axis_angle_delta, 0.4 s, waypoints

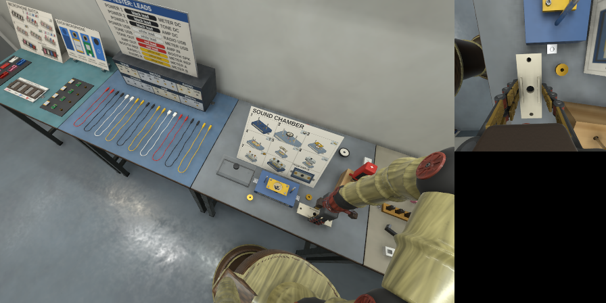R 421 26 40, 0 0 -100, 97 23 0, 51. Base. Camera 29 232 987, 38 29 -88, 61 -79 0

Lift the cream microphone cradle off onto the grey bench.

position: -0.1 0.0 0.0; rotation: 0.60 -0.80 0.01 0.4; gripper: 7.5
